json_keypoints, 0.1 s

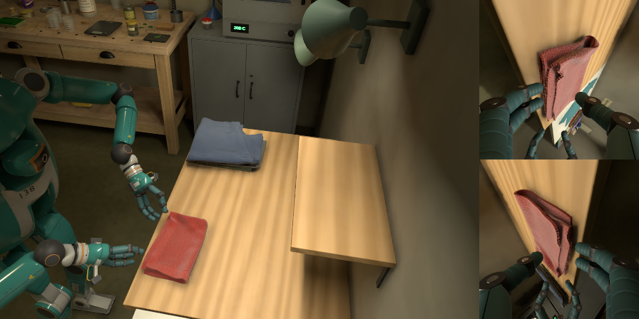R 461 -80 856, 66 50 -56, -64 -1 -77, 44, tips 0 -31 146, 12 30 146, -12 30 147. L 475 89 859, 67 -47 -57, 65 -1 76, 43, tips 0 31 146, 12 -30 147, -12 -30 147. Base. Camera 865 -614 1783, -13 74 -66, 98 20 3
{"right": {"points": [381.8, -140.1, 923.0, 481.8, -80.1, 880.5, 441.0, -80.6, 831.6], "thumb": [0.0, -30.9, 145.5], "index": [11.5, 29.9, 146.5], "middle": [-11.5, 30.0, 146.6]}, "left": {"points": [394.5, 145.9, 927.7, 495.4, 89.1, 883.2, 454.5, 89.6, 834.8], "thumb": [0.0, 30.8, 145.8], "index": [11.5, -29.7, 146.9], "middle": [-11.5, -29.6, 147.1]}, "base": [0.0, 0.0, 0.000]}

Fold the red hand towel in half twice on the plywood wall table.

{"right": {"points": [382.3, -141.0, 925.7, 483.9, -82.2, 882.3, 436.6, -82.7, 829.2], "thumb": [0.0, -34.9, 145.5], "index": [11.5, 33.9, 146.5], "middle": [-11.5, 34.0, 146.6]}, "left": {"points": [395.7, 146.6, 929.6, 497.9, 91.0, 884.1, 451.6, 91.5, 832.4], "thumb": [0.0, 33.8, 145.8], "index": [11.5, -32.7, 146.9], "middle": [-11.5, -33.6, 147.1]}}
